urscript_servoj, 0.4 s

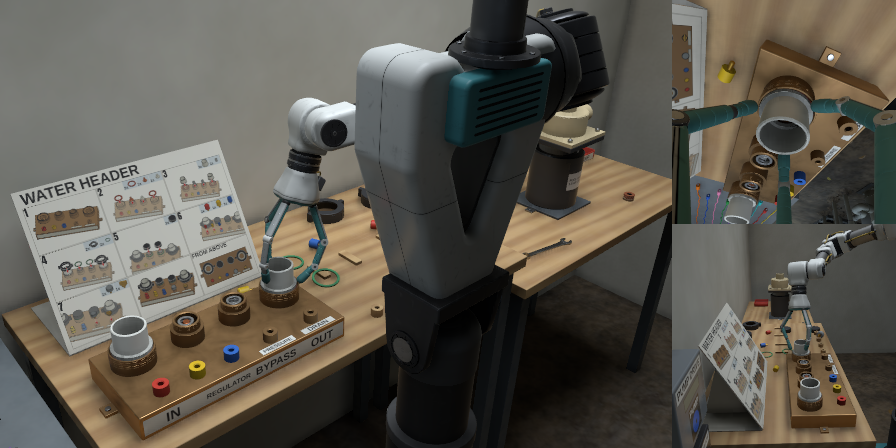R joints 65 50 -91 120 73 -65 -101, 459 -84 99, -3 31 -95, -99 14 7, 70, tips 0 -41 199, 36 21 199, -35 20 199. Torso joints 500. Base. Camera -439 560 787, 67 -58 -47, -65 -76 1
servoj([1.1345, 0.8646, -1.5856, 2.0954, 1.2766, -1.1266, -1.7655])
rq_move(153)
set_thumb([0.000, -0.041, 0.199])
set_index([0.036, 0.021, 0.199])
set_middle([-0.035, 0.020, 0.199])
set_torso([0.500])
set_base([0.000, 0.000, 0.0000])

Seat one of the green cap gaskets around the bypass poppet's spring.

servoj([1.1401, 0.8687, -1.5817, 2.1060, 1.2813, -1.1328, -1.7605])
rq_move(150)
set_thumb([0.000, -0.042, 0.199])
set_index([0.037, 0.021, 0.199])
set_middle([-0.036, 0.021, 0.199])
set_base([0.000, 0.000, 0.0001])
